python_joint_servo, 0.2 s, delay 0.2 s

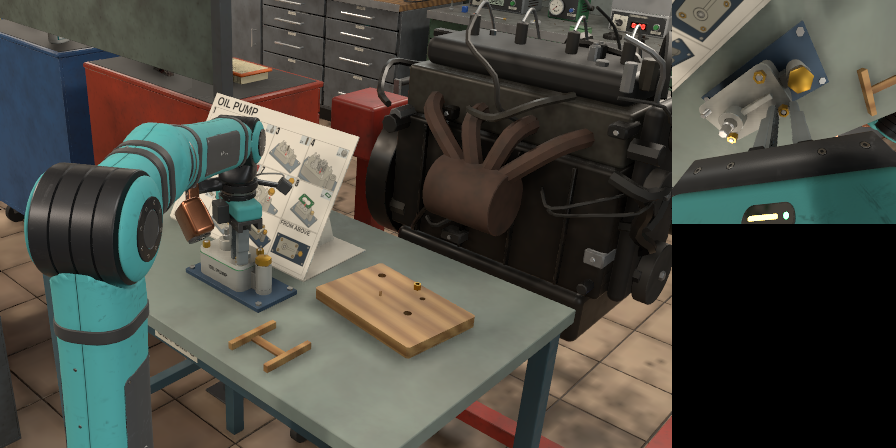R joints -37 -2 106 0 76 -127, 518 342 922, 0 0 -100, -28 -96 0, 17. Camera -257 -671 1583, 64 64 -42, 71 -70 4
arm.servo_j([-0.642, -0.034, 1.847, 0.002, 1.323, -2.220])
arm.gripper.move(0.017)

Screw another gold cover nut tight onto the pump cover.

arm.servo_j([-0.643, -0.033, 1.845, 0.002, 1.326, -2.247])
arm.gripper.move(0.000)
